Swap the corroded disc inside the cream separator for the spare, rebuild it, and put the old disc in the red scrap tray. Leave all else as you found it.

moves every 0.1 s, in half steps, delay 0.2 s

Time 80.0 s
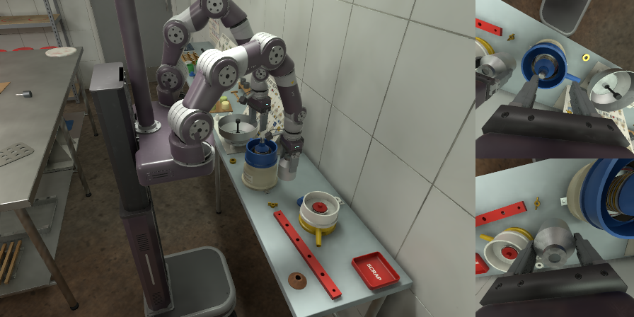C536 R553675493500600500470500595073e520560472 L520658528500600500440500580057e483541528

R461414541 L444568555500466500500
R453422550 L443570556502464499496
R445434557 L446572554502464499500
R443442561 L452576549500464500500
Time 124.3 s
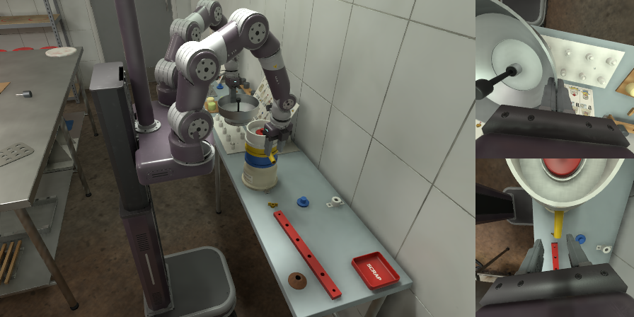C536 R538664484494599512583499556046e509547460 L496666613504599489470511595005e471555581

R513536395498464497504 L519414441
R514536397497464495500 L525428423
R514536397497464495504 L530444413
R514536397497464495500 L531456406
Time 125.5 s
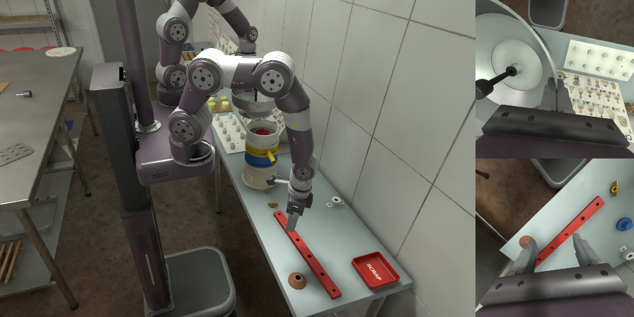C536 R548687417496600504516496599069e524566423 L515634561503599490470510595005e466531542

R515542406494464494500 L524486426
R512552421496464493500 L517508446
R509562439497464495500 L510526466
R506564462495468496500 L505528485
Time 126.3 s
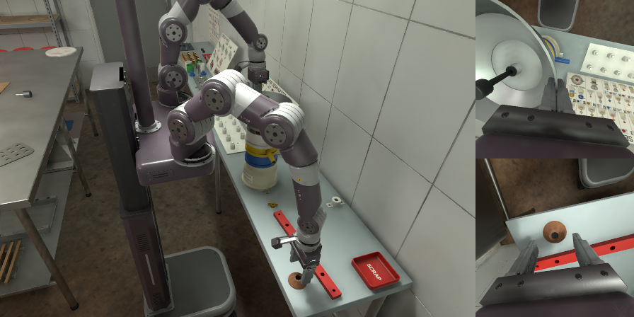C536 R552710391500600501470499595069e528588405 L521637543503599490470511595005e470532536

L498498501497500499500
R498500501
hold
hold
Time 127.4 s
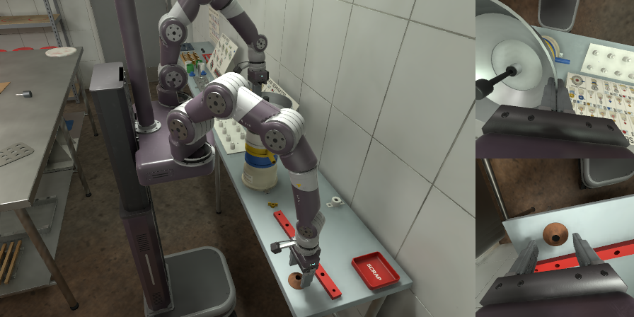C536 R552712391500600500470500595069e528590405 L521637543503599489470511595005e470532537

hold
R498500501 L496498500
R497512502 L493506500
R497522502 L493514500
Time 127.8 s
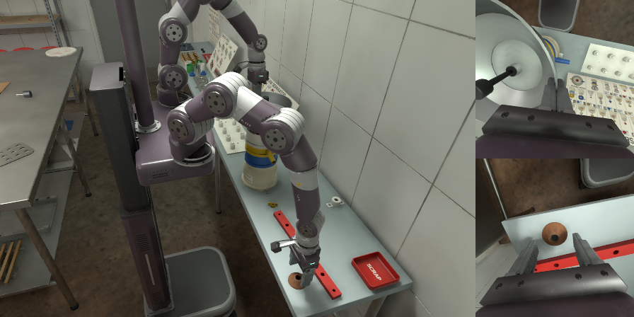C536 R552712391500600500470500595069e528590405 L521637543503599489470512595005e470532537

R497530502 L495518499
R498532501 L496518500
R498528501 L497516502
R498522501 L498512501
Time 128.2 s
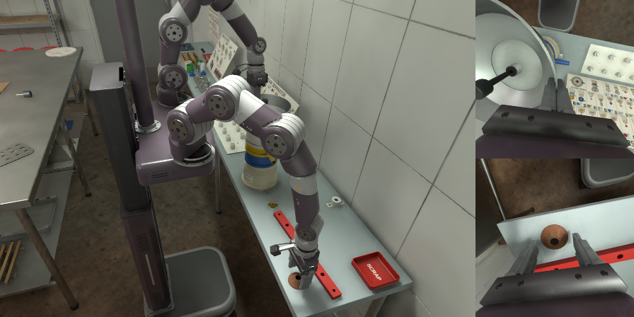C536 R552717392500600500470500595069e529596405 L520641543503599489470512595005e472533537

R497512502
L496500500
hold
hold
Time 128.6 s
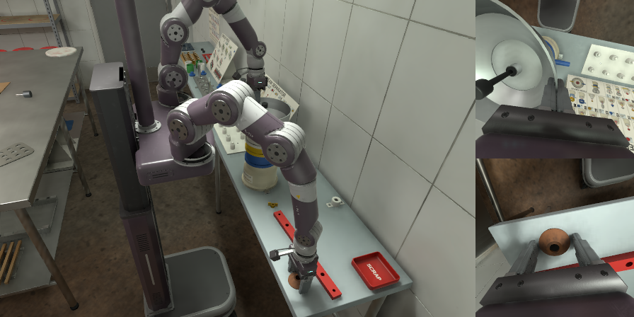C536 R552721392500600500470500595069e530599405 L520643543503599489470512595005e474534538

hold
hold
R497500502500500500483 L498498501500500500527
hold
hold
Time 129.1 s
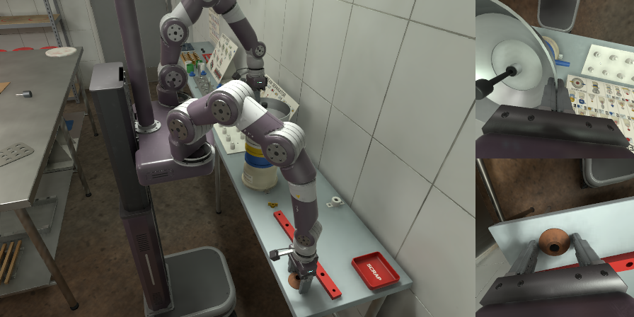C536 R552721392500600500470500595068e530599405 L520643543503599489470512595005e474534537

hold
R496500500500500500491
hold
hold
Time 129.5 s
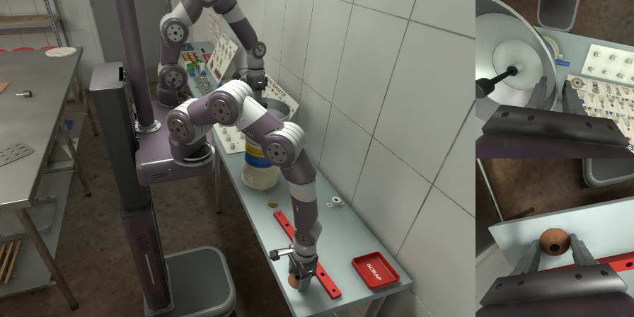C536 R552721392500600500470500595059e529599405 L520643543503599489470512595032e474534537

R498500501
hold
R498492501 L497490499
R498474501 L498472501
R504456502 L497450502
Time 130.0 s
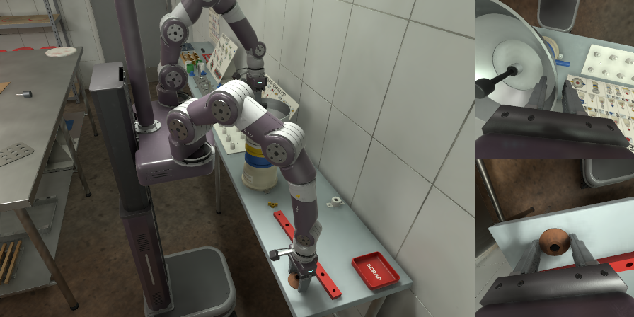C536 R552721392500600500470500595059e530599405 L520643543503599489470512595032e474534538

R512442505 L495430503
R518444503 L489426509500500500500
R523458503501504497500 L484434521503500501500
R535470505500512493500 L472456539
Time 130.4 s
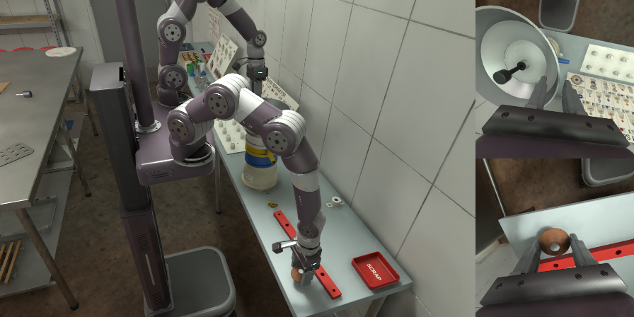C536 R555710392501600500470501595059e529589406 L519629543504599489470512595032e465529535

R556474509500518488500 L456482560505500501500
R576476511501522486500 L445500576506500503500
R591482514502524483500 L436506586508500502500
R604486516501526481500 L434510589509500504500
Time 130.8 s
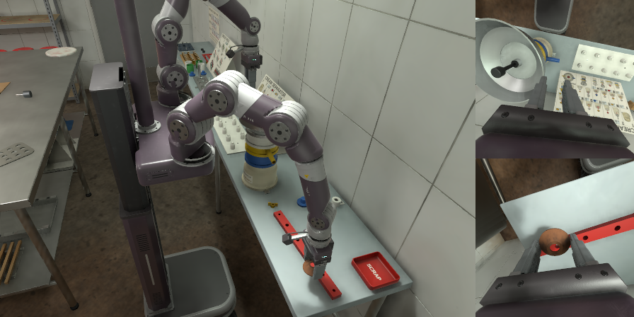C536 R567705393508600499482502598059e531587409 L511624555503600492470508595032e458527536

R609488516500528479500 L436510588509500504500
R608490514500528479500 L441510578509500504500
R609490513501526481500 L451508563
R604490511501526481500 L464504546505500501500
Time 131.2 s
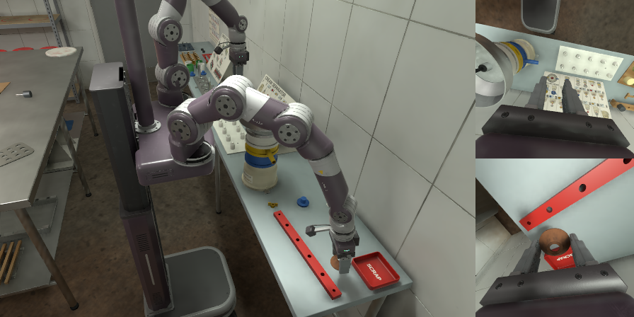C536 R590702396520598497503503600059e537592414 L498626572501600497470503595032e454527540

R592492511501524481500 L476504530
R574496508500520484500 L484502516504500502500
R550504506499516487500 L491500508
R530516504499510491500
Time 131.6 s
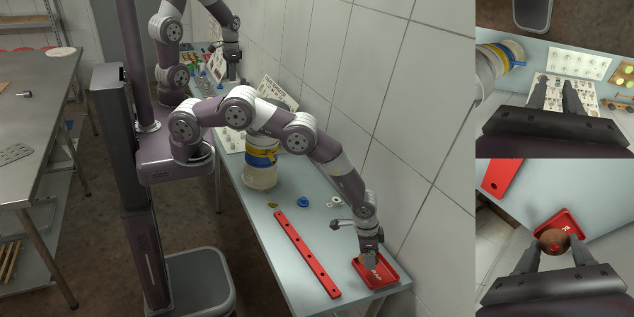C536 R608701399530595493519501598059e541599417 L493627579501600499470501595032e454527541

R520526502 L497500502
R513528502
R505522501
R500514500
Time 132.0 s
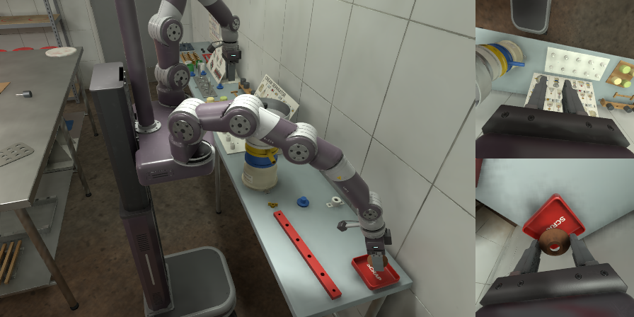C536 R616706399534594491525500597059e543610419 L493627580500600500470500595032e454527541

R497506499
R496502500
R498498501
hold
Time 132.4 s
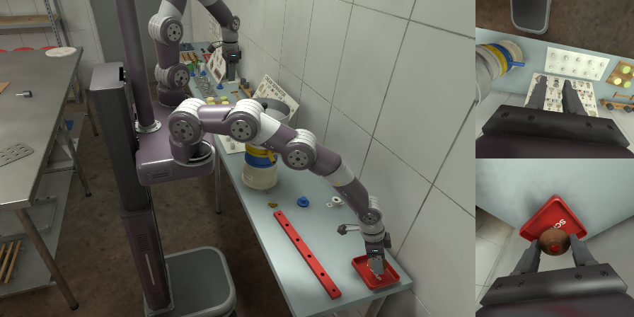C536 R616709399534594491525500597059e543612419 L493627580500600500470500595032e454527541

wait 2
R496510498
R496526493
R497534495
R497534499
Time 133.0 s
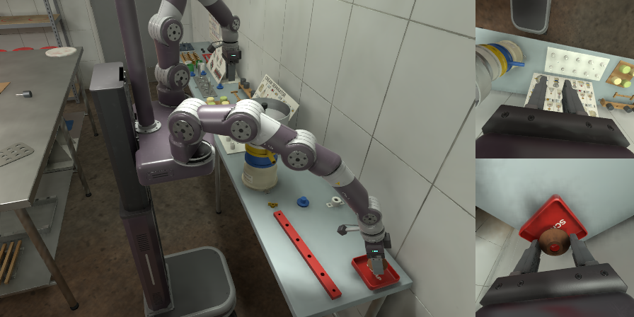C536 R616710399534594491525500597059e543613419 L493627580500600500470500595032e454527541

R498526501
R498518501
R497510502
hold
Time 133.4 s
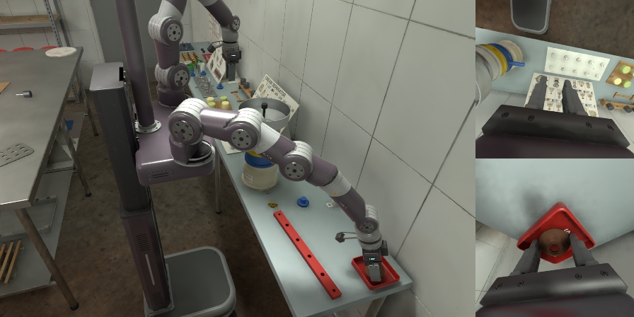C536 R616717398534594491525500597059e542622419 L493627580500600500470500595032e454527541

hold
R498498501500500500510
R498498501500500500508
hold
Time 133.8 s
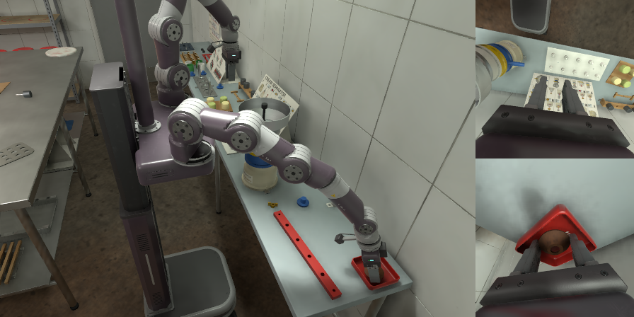C536 R615719399534594491525500597063e542624419 L493627580500600500470500595032e454527542

hold
R497498499
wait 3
R498484501
R498464501
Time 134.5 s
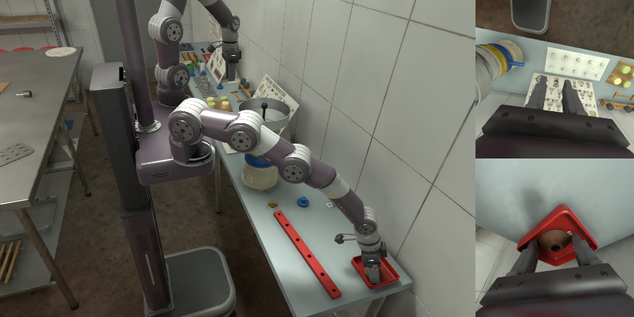C536 R615719399534594491525500597066e542624419 L493627580500600500470500595032e454527542

R498442501
R490428503501500502500
R472424507502500508500
R451428512505500516500
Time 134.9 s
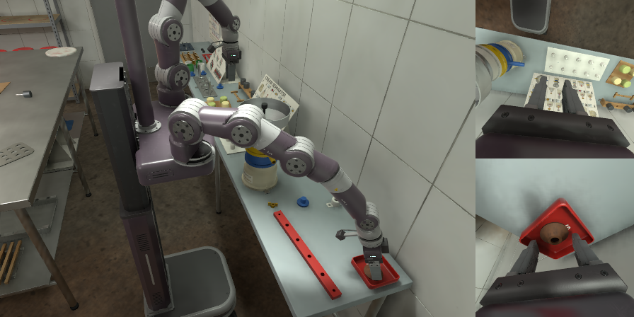C536 R616712399534593491525500597066e543615419 L493627580500600500470500595032e454527541

R429438518506500522500
R414448522507500528500
R410456524506500531500
R416460523507500528500
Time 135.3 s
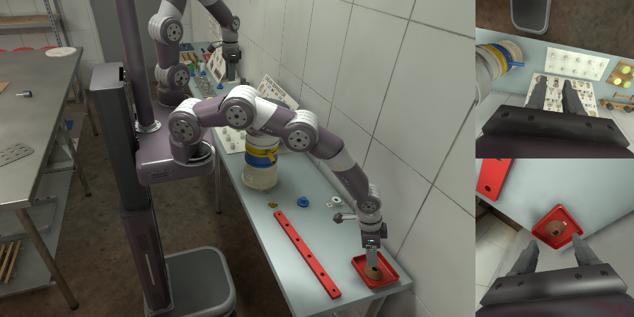C536 R604696402523597494525500597066e540591419 L493627580500600500470500595032e454527542

R432466519507500524500
R447474512504500519500
R466484508503500512500
R480490505502500508500
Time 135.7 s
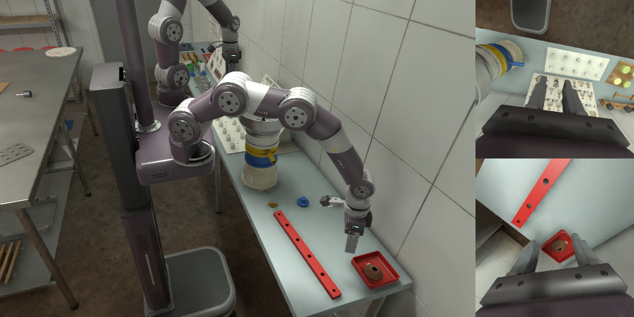C536 R588688406505600499525500597066e538581420 L493627580500600500470500595032e454527542

R488494503
R494496501501500502500
hold
hold
